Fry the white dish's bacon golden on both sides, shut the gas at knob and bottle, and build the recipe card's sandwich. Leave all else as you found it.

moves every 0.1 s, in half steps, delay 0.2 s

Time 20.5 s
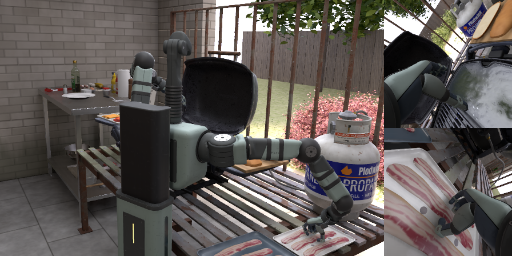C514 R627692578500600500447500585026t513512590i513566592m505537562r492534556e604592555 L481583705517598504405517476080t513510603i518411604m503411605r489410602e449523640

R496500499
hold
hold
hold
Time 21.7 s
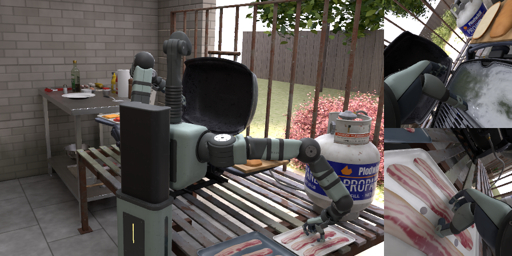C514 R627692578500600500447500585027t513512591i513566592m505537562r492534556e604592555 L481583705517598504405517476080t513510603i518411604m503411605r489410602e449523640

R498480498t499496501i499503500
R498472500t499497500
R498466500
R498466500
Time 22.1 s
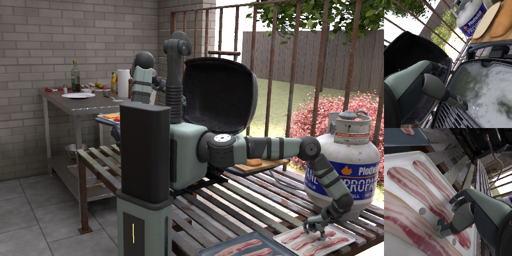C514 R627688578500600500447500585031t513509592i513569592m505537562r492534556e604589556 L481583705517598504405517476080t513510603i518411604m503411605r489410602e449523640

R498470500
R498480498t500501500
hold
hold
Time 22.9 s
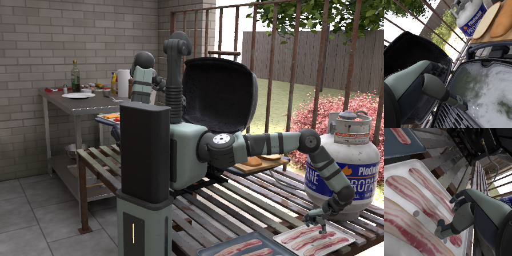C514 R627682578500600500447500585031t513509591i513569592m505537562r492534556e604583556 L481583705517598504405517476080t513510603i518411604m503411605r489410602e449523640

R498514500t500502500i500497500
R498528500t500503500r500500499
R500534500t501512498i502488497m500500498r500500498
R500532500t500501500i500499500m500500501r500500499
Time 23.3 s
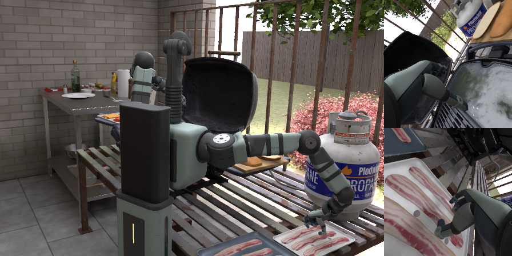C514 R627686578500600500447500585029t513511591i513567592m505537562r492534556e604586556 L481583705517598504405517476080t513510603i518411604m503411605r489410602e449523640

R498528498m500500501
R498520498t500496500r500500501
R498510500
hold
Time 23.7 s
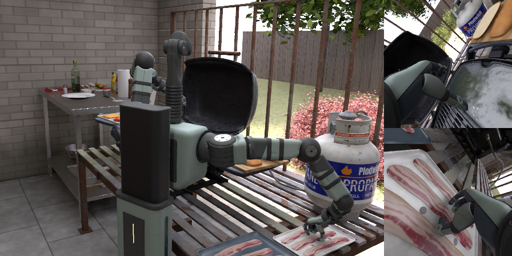C514 R627692578500600500447500585025t513513590i513566592m505537563r492534555e604592555 L481583705517598504405517476080t513510603i518411604m503411605r489410602e449523640

hold
Rt500499501
hold
R498506498t500498501
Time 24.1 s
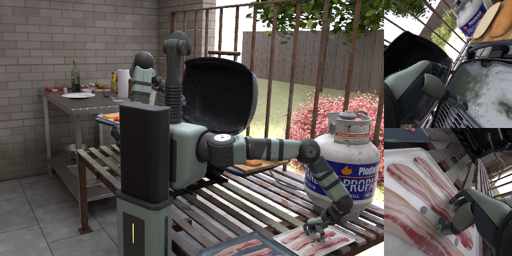C514 R627692578500600500447500585025t513513590i513566592m505537563r492534555e604592555 L480583705517598504405518476080t513510603i518411604m503411605r489410602e449523641

R498510498
R498498500
hold
hold
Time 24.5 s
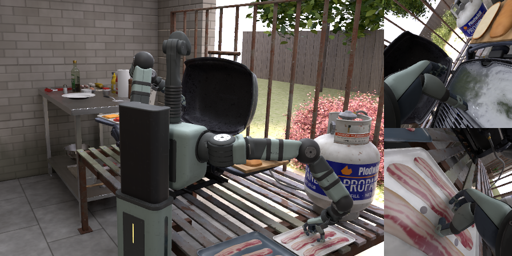C514 R627692578500600500447500585027t513512591i513566592m505537563r492534555e604592556 L480583705517598504405518476080t513510603i518411604m503411605r489410602e449523641

R497500496
hold
R498500498
hold
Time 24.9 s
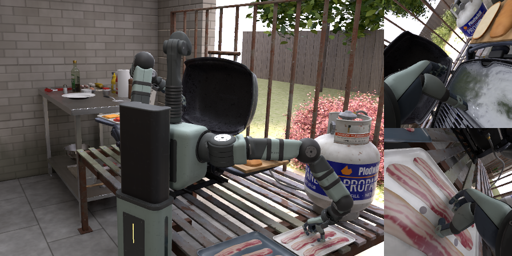C514 R627692578500600500447500585026t513512591i513566592m505537563r492534555e604592555 L480583705517598504405518476080t513510603i518411604m503411605r489410602e449523641

hold
hold
Rt501499500
hold
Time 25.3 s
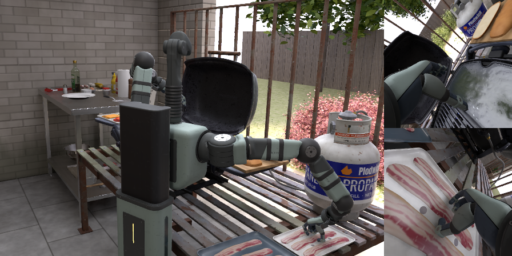C514 R627692578500600500447500585026t513512591i513566592m505537563r492534555e604592555 L481583705517598504405518476080t513510603i518411604m503411605r489410602e449523640

hold
hold
hold
hold
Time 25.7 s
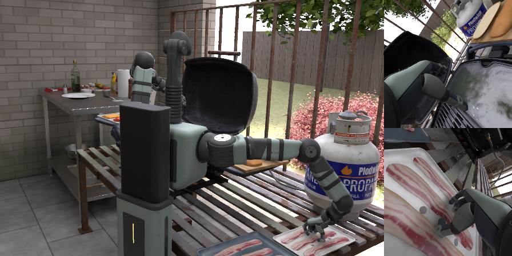C514 R627692578500600500447500585026t513512590i513566592m505537563r492534555e604592555 L481583705517598504405517476080t513510603i518411604m503411605r489410602e449523640

hold
hold
hold
hold
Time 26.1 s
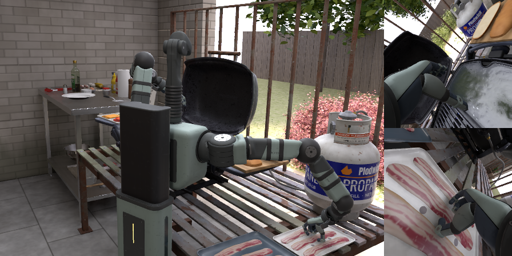C514 R627692578500600500447500585026t513512590i513566592m505537563r492534555e604592555 L481583705517598504405518476080t513510603i518411604m503411605r489410602e449523640

hold
hold
hold
hold
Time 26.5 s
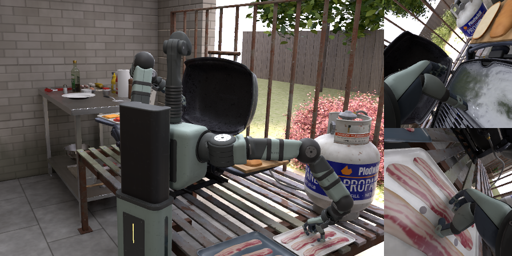C514 R627692578500600500447500585026t513512590i513566592m505537563r492534555e604592555 L481583705517598504405518476080t513510603i518411604m503411605r489410602e449523640

hold
R498496498t500497501i500502500
Rt500495501i500504500
R498496498t500495501
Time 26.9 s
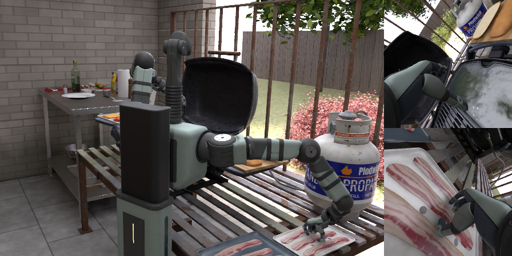C514 R627691578500600500447500585027t513512591i513567592m505537563r492534555e604592555 L481583705517598504405517476080t513510603i518411604m503411605r489410602e449523640

Rt500498500
R498496498
hold
hold
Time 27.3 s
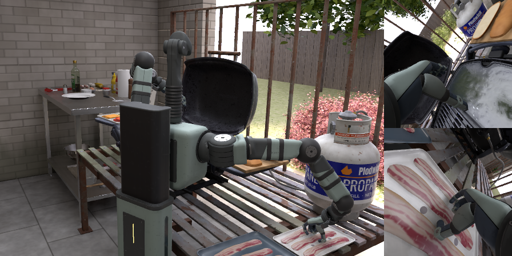C514 R627691578500600500447500585033t513508591i513570592m505537563r492534555e604592555 L481583705517598504405517476080t513510603i518411604m503411605r489410602e449523640

hold
hold
R498500500
hold
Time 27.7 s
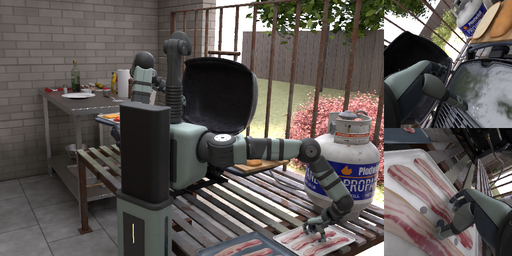C514 R627691578500600500447500585033t513508591i513570592m505537563r492534555e604592555 L481583705517598504405517476080t513510603i518411604m503411605r489410602e449523640

R498500498
R498500498
R498502500
hold
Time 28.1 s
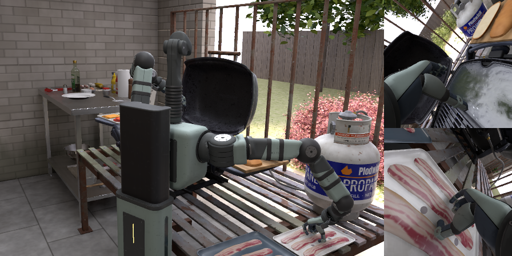C514 R627692578500600500447500585033t513508591i513570591m505537563r492534555e604592555 L481583705517598504405517476080t513510603i518411604m503411605r489410602e449523640

Ri499500501
hold
hold
R500498498t499502500i500498500
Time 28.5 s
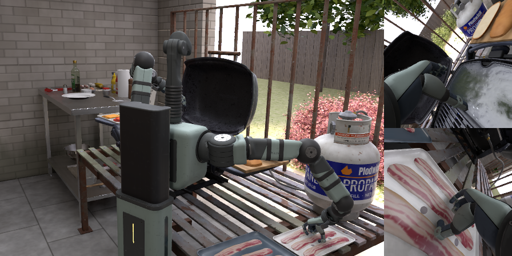C514 R627692578500600501447499585032t513508591i513570592m505537563r492534555e604592555 L481583705517598504405518476080t513510603i518411604m503411605r489410602e449523640

R500496498t500509499i501492498m500500498r500500499
R500496498t500516498i502486496m500500497r500500497
Rt500500499i500501500m500499500r500500501
Rm500500501r500500501
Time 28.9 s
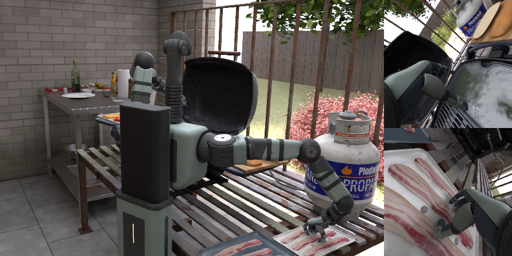C514 R628691577500600500447500585022t513515591i514563590m505537561r492534554e604592555 L481583705517598504405517476080t513510603i518411604m503411605r489410602e449523640

hold
Rt500496500
hold
R498500498
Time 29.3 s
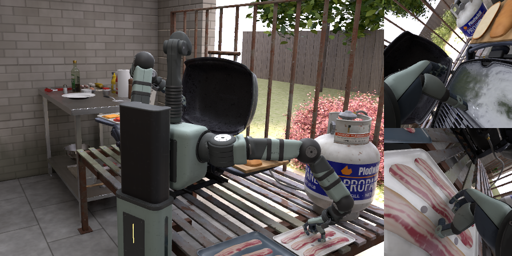C514 R628691577500600500447500585029t513511591i513568591m505537562r492534555e604592555 L481583705517598504405517476080t513510603i518411604m503411605r489410602e449523640

hold
R498500500
R498500500
hold
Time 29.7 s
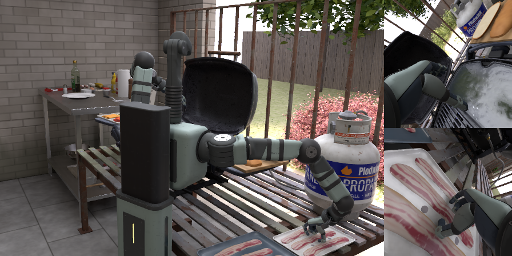C514 R628692577500600500447500585029t513511591i513568591m505537562r492534555e604592555 L481583705517598504405517476080t513510603i518411604m503411605r489410602e449523640

R498500498
R498502500
hold
hold
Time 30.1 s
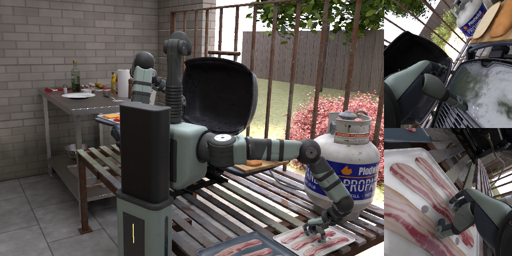C514 R628692577500600500447500585029t513511591i513568591m505537562r492534555e604593555 L481583705517598504405517476080t513510603i518411604m503411605r489410602e449523640

hold
R498500498t500503500i500497500
Rt501505500i501495500
hold
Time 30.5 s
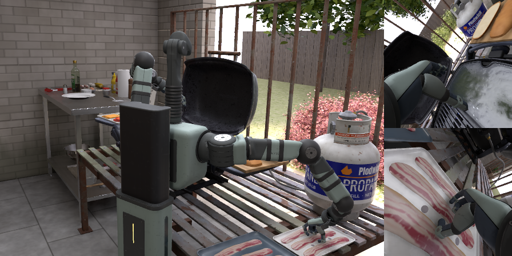C514 R628692578500600500447500585029t513511591i513568591m505537562r492534555e604593555 L481583705517598504405517476080t513510603i518411604m503411605r489410602e449523640

Rt501504500i501495500
Ri500495500
Rt500499500i499500500
Rt500500499i500498500m500500499r500500499
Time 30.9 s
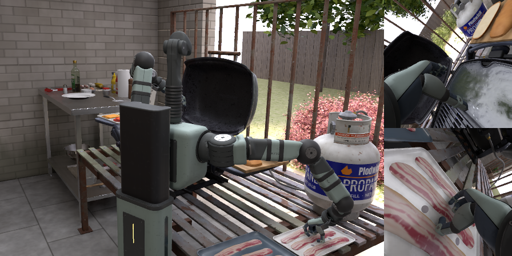C514 R627692577500600500447500585022t514515591i514563591m505537562r492534555e604593555 L481583705517598504405517476080t513510603i518411604m503411605r489410602e449523640

Rt500502499i501497499m500500497r500500497
hold
Rt500504500i501496500m500500497
Rm500500497r500500498
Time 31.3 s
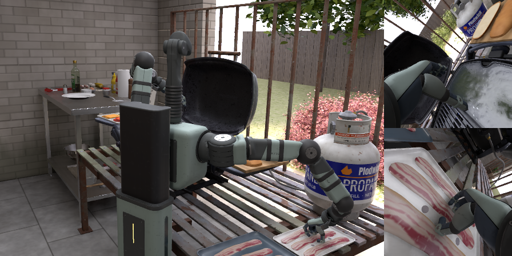C514 R628692577500600500447500585022t514515590i514562591m505537560r492534553e604593555 L481583705517598504405517476080t513510603i518411604m503411605r489410602e449523640

Rr500500498
Ri500496499m500500497r500500498
R498494500
R498484500m500500498r500501498
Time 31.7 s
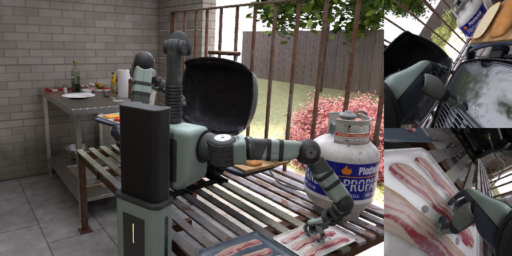C514 R628692577500600500447500585021t514516590i514562592m505537557r492534551e604593555 L481583705517598504405518476080t513510603i518411604m503411605r489410602e449523640

R496466501
R492446499t500504499i501495499m500501499
R486426498
R480408499
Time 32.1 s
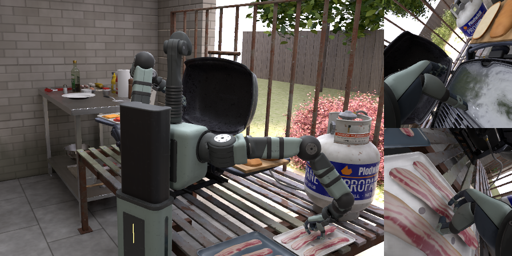C514 R627684577500600500447500585020t513516591i514561591m505537555r492535549e604586556 L481583705517598504405517476080t513510603i518411604m503411605r489410602e449523640

R475398498
R475394498
R475394498
R473394498
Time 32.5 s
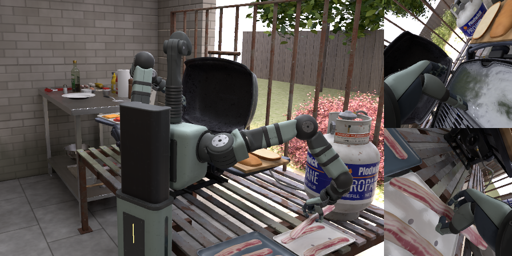C514 R622665577500600501447500585020t513516591i514560592m505538554r492535549e599567560 L481583705517598504405517476080t513510603i518411604m503411605r489410602e449523640

R473394498
R475394498t500505499i500496499r500501499
R475396498
R473396498
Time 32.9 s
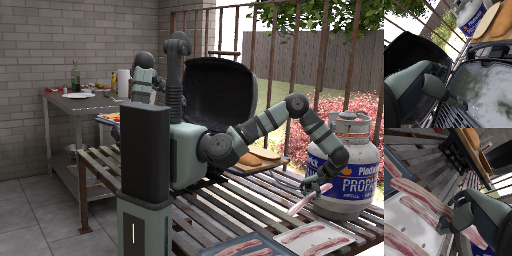C514 R617639577500600501447500585019t513517591i514560592m505538554r491535549e589549561 L481583705517598504405517476080t513510603i518411604m503411605r489410602e449523640

R473396498
R475396498498500500500
R473400509498502500500
R468408526500510502500
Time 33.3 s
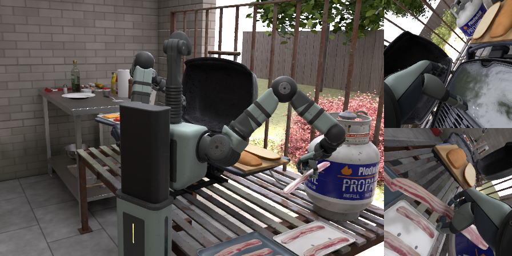C514 R611616577500600500447500585018t513518591i514560592m505538554r491536548e577536557 L481583705517598504405517476080t513510603i518411604m503411605r489410602e449523640

R464430553500518502500
R463460581500526500500
R464486597500532500500t501504499i501495498
R464496601500534500500
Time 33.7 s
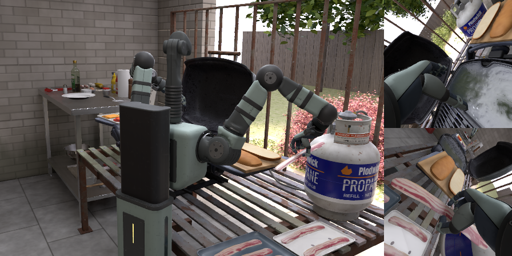C514 R605604588500600500458500591018t513518591i514559592m505538554r491536548e563527559 L481583705517598504405518476080t513510603i518411604m503411605r489410602e449523641

R466500599500536500500e447490570
R468500597502534500500e446500578
R472500584502528500500e450504565
R476500565502522500500
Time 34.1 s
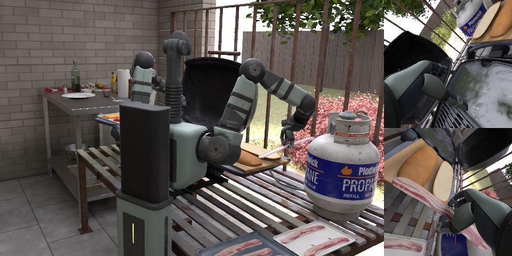C514 R597604612500600499486501599018t514518591i514559591m505538554r491536548e551525574 L480583705517598504405518476080t513510603i518411604m503411605r489410602e449523641

R486500539502514500500
R494500513
hold
hold
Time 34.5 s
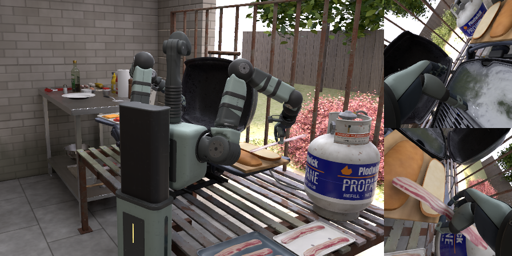C514 R595604620500600500495500600018t514518591i514559591m505538554r491536548e545526580 L480583706517598504405518476080t513510603i518411604m503411605r489410602e449523640

R500498498
B501502503
B502508511
B504517524
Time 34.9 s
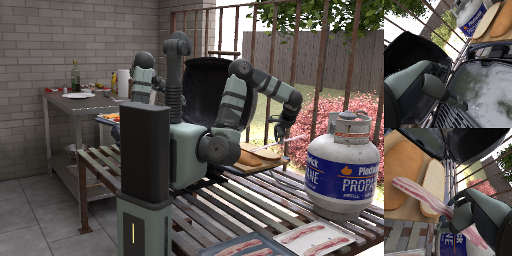C514 R594604621499600500494500600018t514518591i514559591m505538554r491536548e545526581 L479583706517598505405517475080t513510603i518411604m503411605r489410602e449524641

B506527537
B507535548
B508542557
B509548565
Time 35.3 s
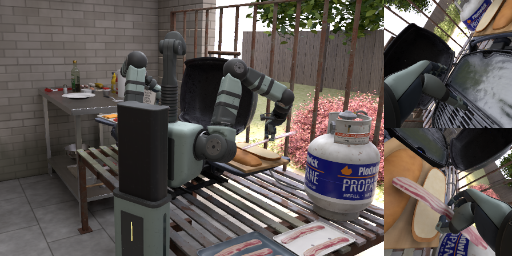C514 R582604640499600500484500599018t514518591i514559591m505538554r491536548e536526595 L459583713516598506408517466080t513510603i518411604m503411605r489410602e434524646

B510552571
B510554574
B510555576
B510554575
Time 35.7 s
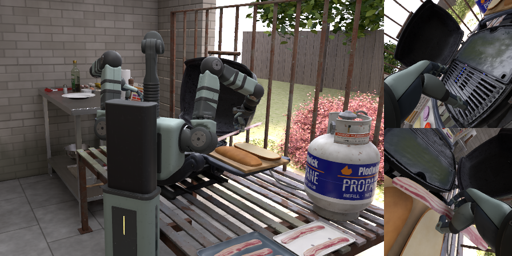C514 R544604680500600500461500592018t514518591i514559591m505538554r491536548e514526623 L407583723514598510418517445080t513510603i518411604m503411605r489410602e404523650

B510552572
B509549567
R503500495500502500500 B508543560
B507536550
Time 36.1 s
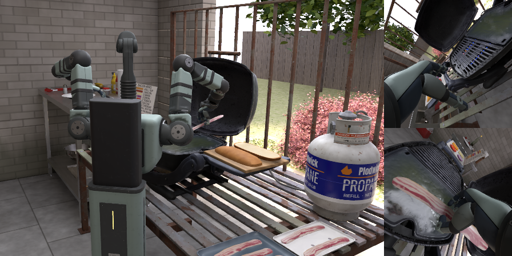C514 R502604708500600500442500582018t514518591i514559591m505538554r491536548e485526646 L360583720512598513432518429080t513510603i518411604m503411605r489410602e372523649

B506529540
B505520528
B503511515
R506500499
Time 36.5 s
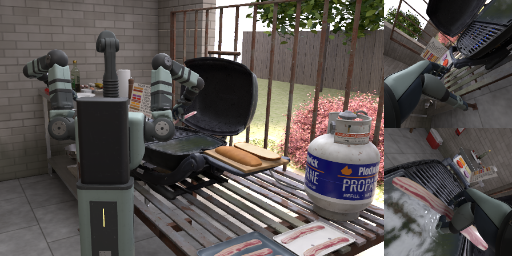C514 R481604718500600500435501576018t514518591i514559591m505538554r491536548e466526656 L337583715511598514440518422080t513510603i518411604m503411605r489410602e354523644

hold
hold
hold
hold
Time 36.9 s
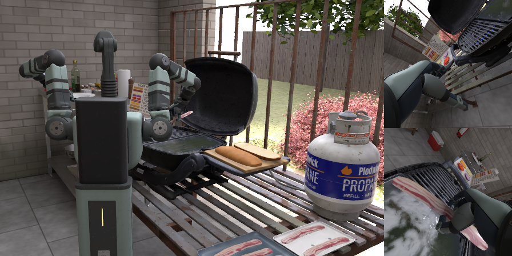C514 R480604718500600500434500575018t514518591i514559591m505538554r491536548e465526657 L337583715510598514440517422080t513510603i518411604m503411605r489410602e353523644

hold
hold
hold
R502520498
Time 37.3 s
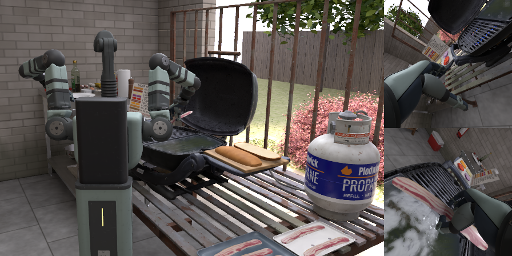C514 R479604719500600500434500575018t514518591i514559591m505538554r491536548e465526657 L336583715511598514440518422080t513510603i518411604m503411605r489410602e352524644

R500542500
R498566502500502500500
R496580503
R498582500
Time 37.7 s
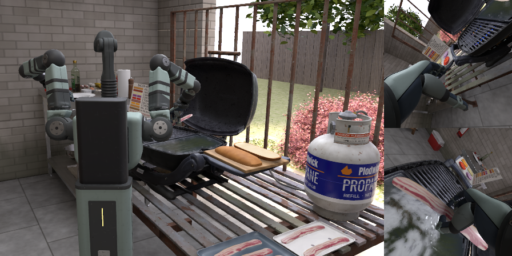C514 R479615719500600499435500576018t514518591i514559591m505538554r491536548e465528661 L336583715511598514440518422080t513510603i518411604m503411605r489410602e352524644

R500574498t499504499
R500556498
R500540498
R500532498
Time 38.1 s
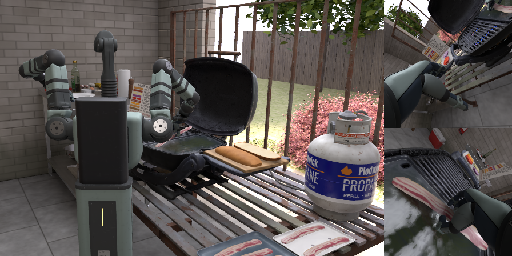C514 R479628719500600499435500576018t514518591i514559591m505538554r491536548e468533671 L337583715511598514440518422080t513510603i518411604m503411605r489410602e352523644

R500526498
R500514498
hold
hold
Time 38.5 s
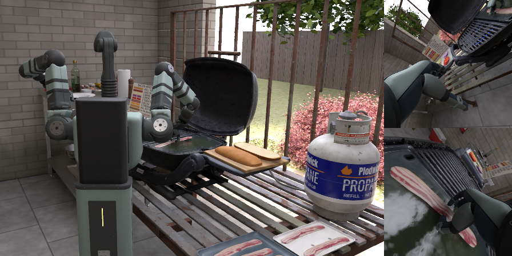C514 R479634719500600499435500576017t513518591i514559591m505538554r491536548e469536674 L337583715511598514440518422080t513510603i518411604m503411605r489410602e353523644

hold
hold
hold
R504500499
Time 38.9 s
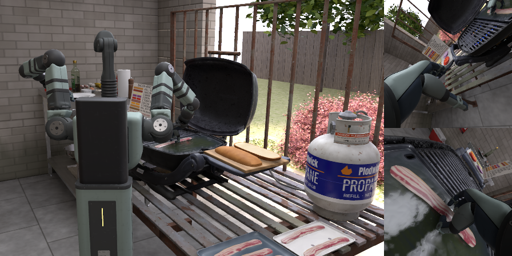C514 R479634719500600499435500576017t513518591i514559591m505538554r491536548e469536674 L336583715511598514440518422080t513510603i518411604m503411605r489410602e353523644

hold
hold
R500498498
hold
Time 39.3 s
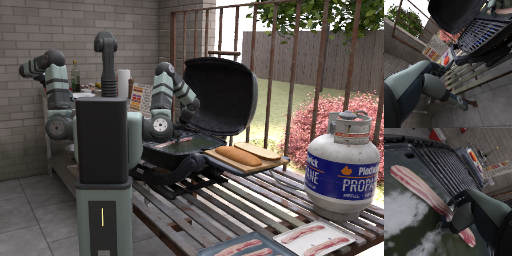C514 R479634719500600499435500576017t513518591i514559591m505538554r491536548e470536675 L337583715511598514440518422080t513510603i518411604m503411605r489410602e353523644

hold
R500502498
R502506498
R502508498
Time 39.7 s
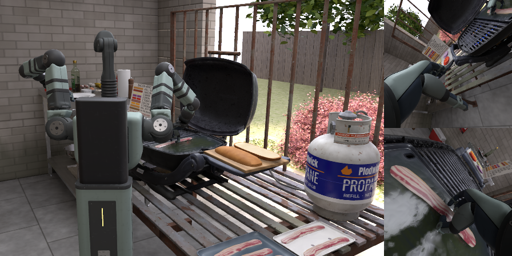C514 R479634719500600500435500576017t513518591i514559591m505538554r491536548e470536675 L336583715511598514440518422080t513510603i518411604m503411605r489410602e352523644

R500508498
R500510498
R500498498
hold
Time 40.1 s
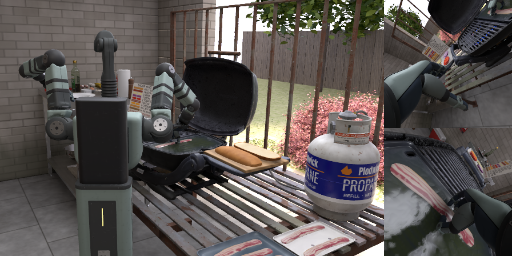C514 R479636719500600500435500576017t513519590i514559591m505538554r491536548e470537675 L336583714511598514440518422080t513510603i518411604m503411605r489410602e352523644

hold
hold
hold
hold
